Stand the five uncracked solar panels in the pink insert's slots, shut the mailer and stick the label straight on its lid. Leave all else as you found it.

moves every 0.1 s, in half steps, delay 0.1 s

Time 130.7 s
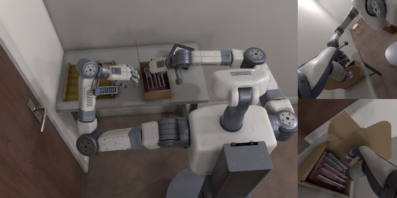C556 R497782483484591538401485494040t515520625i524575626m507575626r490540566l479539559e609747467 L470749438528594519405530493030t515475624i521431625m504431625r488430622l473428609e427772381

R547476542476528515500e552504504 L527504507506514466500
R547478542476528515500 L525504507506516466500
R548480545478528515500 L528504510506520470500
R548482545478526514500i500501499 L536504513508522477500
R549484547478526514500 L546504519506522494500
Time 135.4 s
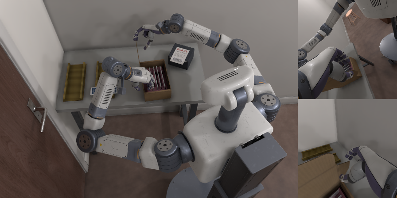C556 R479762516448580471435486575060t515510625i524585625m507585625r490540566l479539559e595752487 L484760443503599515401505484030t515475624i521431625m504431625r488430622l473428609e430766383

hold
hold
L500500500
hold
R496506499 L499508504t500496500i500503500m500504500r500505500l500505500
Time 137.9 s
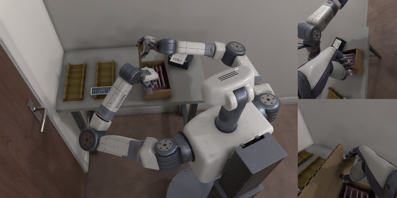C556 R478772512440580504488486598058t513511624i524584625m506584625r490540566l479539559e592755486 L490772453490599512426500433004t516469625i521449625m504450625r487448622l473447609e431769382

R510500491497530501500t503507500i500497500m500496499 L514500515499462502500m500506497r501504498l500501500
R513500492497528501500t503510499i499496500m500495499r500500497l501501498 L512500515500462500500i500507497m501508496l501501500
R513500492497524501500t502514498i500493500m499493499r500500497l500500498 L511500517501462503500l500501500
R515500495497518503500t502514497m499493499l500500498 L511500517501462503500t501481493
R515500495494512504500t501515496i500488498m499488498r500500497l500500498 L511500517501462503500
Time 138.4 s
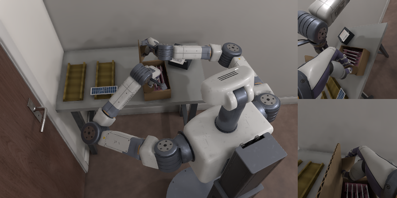C556 R481772510442579517513488598031t516529622i523574625m506578624r490540561l479540555e587756485 L493772457484599507455499411000t517464624i522451623m505450625r488450621l473449609e434767390

R517500495495504502500t500508499i500492499m500489499l500501498 L509500518501464503500r500502499
R517500493495494502500t500507499i499492499m500489499r500501497l500501498 L507500517501464503500
R517500493497488503500m500492498l500501498e533500508 L505500517500466500500
R517500495497486503500t501509498i499492499m499489498r500501498l500501498 L505500517500468500500e511480527
R514500496497486503500t500504499i500495499m499491498r500501498l500501498 L505500517501470503500e507466524
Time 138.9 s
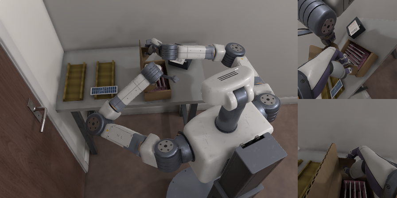C556 R486772509439578512509492599010t516541620i522563624m506567623r490541558l478541552e593757486 L495772461482598502484499401000t517463624i522450624m505451624r488451621l473449609e437764398

R510498497497486503500t500505498i500494498m499492498 L504500514501472503500e502458518
R508498496497488501500t500503499m500495499r499501499 L502500511501476503500t499483493m500506497e503462516
R505500498497492501500t500506499i499493499m500493499r499501499 L500500511500480500500t499485495i498506498m500505498l498500500e502470511
R503500499497494501500t500504499 L500500511500484500500t499483494i498507497e506478513
Rt500504499r500501499 L499502508500486500500t500480492i499508496m500506497l496500500e502480507
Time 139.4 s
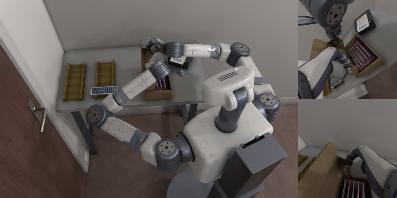C556 R487772508437577505500494600000t517546619i523560624m506560623r490542556l478542551e598757487 L495772464480598499504500400000t516464624i521450624m505451625r488451620l475449609e438756402

Rt501507497i499490497m500493497r500501500 L500502506500490500500t501480492l495499501e501484504
Rt501508497 L499502504500494500500t502479492i500509496m500507496e498480499
Rm500493498 L499502502501496498500l494499501e497486497
Rt500509497
Ll493501500
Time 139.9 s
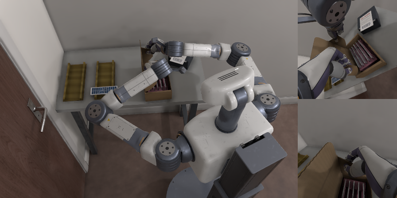C556 R487771508437577504499494600000t517546620i523559624m506559624r490543556l478542550e598757487 L495772465479598498510500400000t515464624i521451624m504452624r488451620l475449609e438751403

Rt500510496i499490497m499493497
Rm499492497
L500502500
R504504499499500502500t500511496i499489497 L504504501502498501500t503479492l492500500
R512508502500498506500 L512508502500498511500e511480517
R520514503498496512500 L520514503499498521500l490500501e520460528
R527518501497496516500 L528520504498498529500e531446539
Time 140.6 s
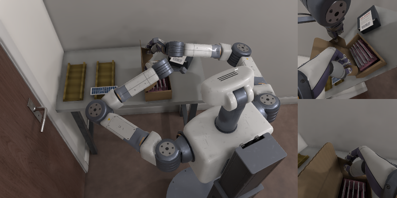C556 R489772509434575504499494600000t517546621i524558625m506558624r490543556l478542550e602760487 L496773465474596497510500400000t515464624i521451624m504452624r488451620l475449609e441747406

R529522502498496518500 L530524504498500531500e542446544
R527524501498494518500 L529528502497500533500e551448548
R525526502495494520500 L527530503497500533500e554446545
R525528502495494520500 L525532502497502533500e557448542
R522528504496496518500 L523532500493504531500e556458539
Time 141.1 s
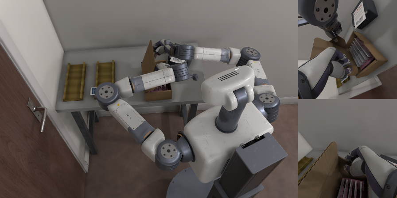C556 R495776509423563499496496600000t517546621i524559625m506558624r490543556l478542550e616768485 L503778465447584495509500400000t515464624i521451624m504452624r488451620l474448610e453732418

R518528504497496516500 L518530496490510528500t504479492m501507497l490501499e551458529
R513526505497496514500 L515528495489514524500e542460519
R509522503499496510500t500512494i497490496 L511524493490514518500e534466512
R505516504498498506500 L506516496492510510500e519480507
R501510503499498502500 L501510498e506492502
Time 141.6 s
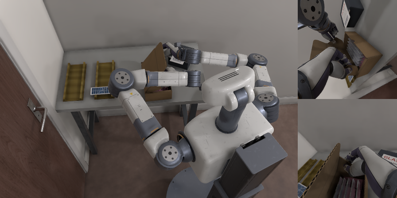C556 R499780510416553496494497600000t517545621i524558625m506558625r490543556l478542550e622773483 L506783464429570495501494400000t516464624i521451624m505452625r488451620l473448609e463724422

L498506499498502499500
R498506499
hold
Rt501511495i499491497m500493497
Rt500505498i499496499m500497499
Rt500499500i500501500m500501500
Rt500497500i499503500m500502500
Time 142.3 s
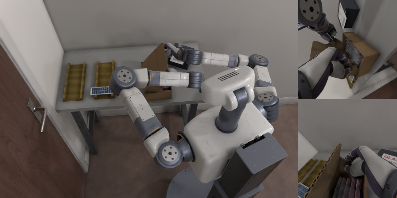C556 R500781511415552495493497600000t517545621i524558625m506559625r490543556l478542550e623774482 L507783464427569495499492400000t516464624i521451624m505452625r488451620l473448609e464723423

Rt500497500m500503499
hold
hold
R504500501
R509496503
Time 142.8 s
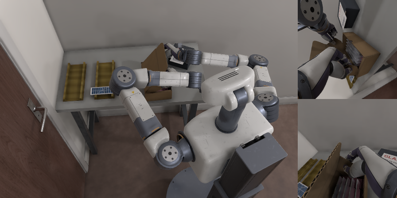C556 R500781510415553495493497600005t517542621i523562625m506563624r490543556l478542550e623774482 L507783464427569495499492400000t516464624i521451624m505452625r488451620l473448609e464723423

R523490506i501500499m499499500
R538482507
R547476510m500499500
R548474513501498498500t499494503i500500501m501499501r500498506l501498505
R541474515503492492500t498495503i500498501m501497501r500497510l501497509
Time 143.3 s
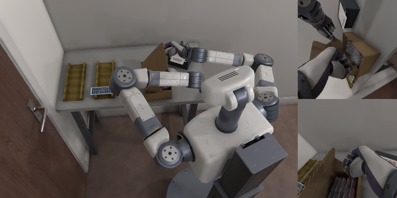C556 R507778512415553495493497600005t517542621i524562624m505562625r490543556l478542550e630772481 L507783464428569495499492400000t516464624i521451624m505452625r488451620l473448609e464723423

R531476513505482485500i500497501m501496501
R522480510508476477500t499501501i500495500m500495500
R516482508509472475500t500503501i500494500m500494500 Le503488497
R514484507509472474500t500504501i500494500m500494500 L499506502500500500500e509480499
R515484505509472474500t500505500i500494500m500494500 L500508500t504480493i499510496m500507496l492501500e513482500
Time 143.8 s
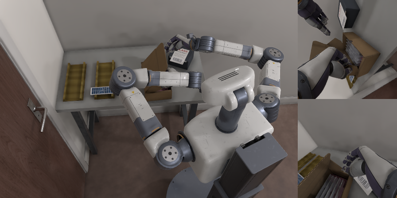C556 R515772514425564486477494597004t515538624i524557626m506556626r490540566l479539559e637761482 L507783464428569495499492400000t516464624i521451624m505452625r488451620l473448609e465722423

R514482503510470472500t500504499i500497499m500498499 L502512501499500502500e511492504
R513484500510470472500t501510497i499495498m499495498r500500499l500501499 L502514501499500502500e511500506
R511482500509470474500t502517494i498492497m499492496r500500497l500500498 L502516501499500502500
R511486498509472474500t502522491i497489496m499489495l501500497 L502516501499498502500
R511484498509472474500t501512495i498494498m500494497r500500497l501501497 L502518501499498502500
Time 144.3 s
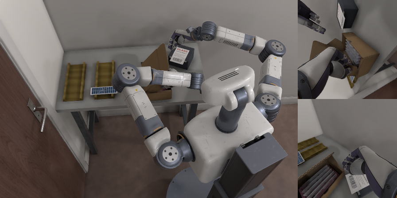C556 R520768514447581475451495587000t515544624i524552625m506551625r490540565l479539558e636751484 L507785464425566496499492400000t516464624i522451624m504452625r488451620l473448609e468719424

R510484495510472472500t500502499i499498499m500499499r500500497l501501497 L502520501499500502500
R508484494510470472500t500501499i500499500r500500497 L503518499497500501500
R509486493509470474500m500499500r500501497l500500498 L500516500t506479492l492502500
R507486492509472474500m500499500r500501499l500501499
R506484489511472474500e468466506
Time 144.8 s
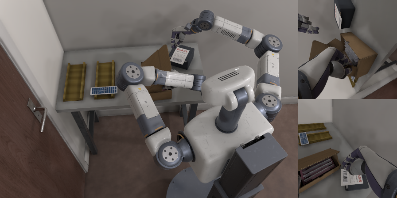C556 R524764512475593473430502572000t515543624i524552626m506551625r490540560l479540554e629744486 L508787464422562495500491400000t515464624i522451624m504452625r488451620l473448610e472720426

R503484486511472474500i499498499e469464504
R503486484509470474500l500500501
R502488482509472474500
R500488481509472474500
R499488478509472474500
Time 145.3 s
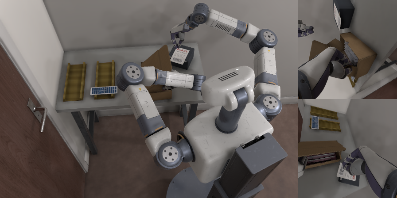C556 R527761508503598479416514552000t515543624i524552625m506551625r490541560l478541554e621736487 L508787464422562495499491400000t515464624i522451624m504452625r488451620l472448610e472720426

R498488476510470472500 Lt507479492i498511494l493503499
R497490473509472474500
R493490472509472474500
R492492469509472474500
R491492467509472474500t500504499m500498499
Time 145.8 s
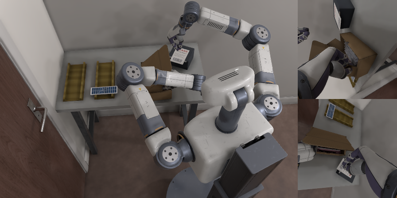C556 R527758502530595492411531532000t515543624i524552625m506551625r490541560l478541555e611730486 L508787465422562495499491400000t515464624i524451624m504453625r488451620l473449609e472720426

R489492464509472474500
R486494463509472474500 Lt508479492
R484500469508476477500 L499508497
R485508478506482483500
R489516490503490491500 Li496512494
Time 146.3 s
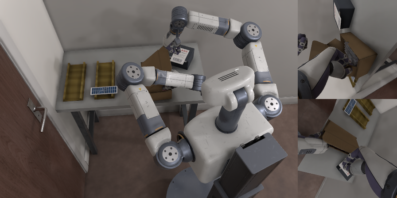C556 R525756494551586509414549514000t515543624i524552625m506551625r490541560l478541555e600724485 L508787464422562495500491400000t516464624i524451624m504453624r488451620l473449609e472720426

R494524498501496496500e494502500
R499524504
R501518504 Li493513493l490501500
R499514504t500504498m500501500
Rt500504498 Lt509478492
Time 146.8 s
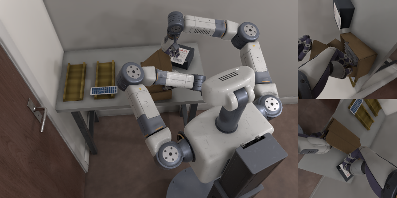C556 R525759493553583514415552511000t515542624i524552625m506548624r490541560l478541555e598725485 L508787464422562495500491400000t516465624i525452624m504453624r488451620l474449609e472720426

Rr500500501
R496508501499500497500
hold
Rt500504498m499503500 Lt506486496i497509496m501504498l497501500
R495506502 L499506496t502497499i499502499m500501499l499500500
R493506502499498497500 L501506492502500494500t500502500i501499500m500499500r500498500l500498500
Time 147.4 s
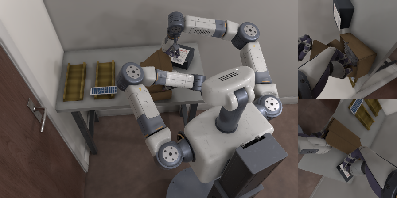C556 R525760493553583513415552510000t515542624i524551625m505548624r490541561l478541555e598725485 L508787464422562495500491400000t516465625i523451624m504453625r488451620l474449610e472720426

R493504502m500502501 L507504487499506496500t500504500i501497500m499497500r500496500l500496500
R494504500500498500500t501503499 L514500484498516495500t500507500i501493500m500491500r500490500l500493500
Rm500502501 L526494480494526494500t500517500i500477501m499473501r500479501l496478500
R497502501 L534490476492532493500t500526500i500471499m501465499r500473502l499475501
R497502501499500497500 L533484473490532492500t499528500i497465499m501468499r500470502l498471499
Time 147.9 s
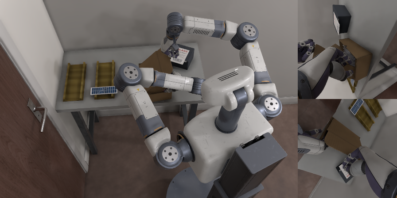C556 R524760493553583514415552509000t515542623i524551625m505549624r490541561l478541555e597725485 L513787461424565505483488402038t516481625i524428626m503427626r488431621l472429610e469719424

L528478468486532491500t499499500i497498500m501500499r500496500l500495499
L517464451484526486500t500501499i497498500m500499500r500494499l500493499e461474465
Rt501504499 L501446443483522481500t500509499i499492500m500490500r500486499l501490497
L483424453487520476500t500524498i499478499m500475500r500475501l500479494
R498504499500500500500 L464408475492522474500t500521499m500478500r500478500l501486495
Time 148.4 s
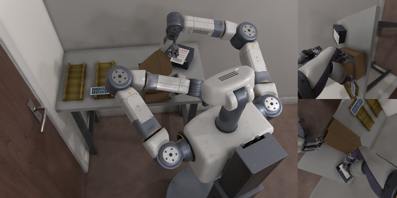C556 R524760493554583514416553509000t516542623i524551625m505549624r490541561l478541555e597725484 L517778450434574512461480410070t515495625i521410626m504411625r488411622l472410609e461715417

Rm501501500 L454404498497524471500l500490495
R499504502 L449406518504524472500t500504499i500495499r500495499l499495497
R504506501499500502500m501500500 L448418533508524471500l499496498
R508510503499500504500 L447428543511524470500
R509512503499500504500 L448444545513524471500e450546425
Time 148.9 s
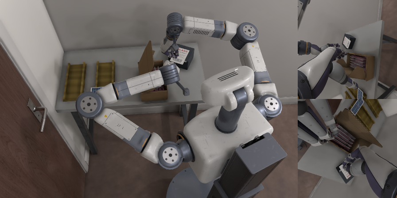C556 R524761493553584514415552509000t516543623i524551625m506551625r490541561l478541555e597725485 L506755453459588526439494421096t515512623i521394624m504394625r488394622l473398603e437717391

R510512501499500504500 L451454548514522471500
R510512501500500506500 L454468547516522474500
R510512501500500506500 L455482548516522474500
R510512501498500506500 L457494549518522473500
R508514501498500506500 L461504545518522473500
